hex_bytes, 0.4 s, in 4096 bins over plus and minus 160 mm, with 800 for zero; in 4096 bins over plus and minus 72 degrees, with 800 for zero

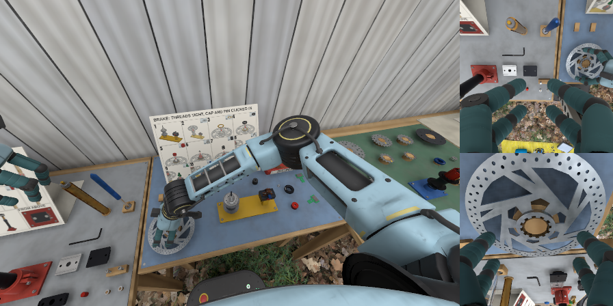R -219 575 173, -43 90 -5, 10 0 -99, 94, tips 19 -55 131, 19 55 131, -19 55 131, -19 -55 131. L -408 296 158, 0 100 0, 98 0 21, 24, tips 19 20 131, 19 -20 131, -19 -20 131, -19 20 131. Base. Camera 1395, 0 76 66, 100 0 0

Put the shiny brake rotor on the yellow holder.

84A7FE8D880080080027F800800800800800800800800800800800800800800800800800800C97800800800800800800800800800800800800800800800
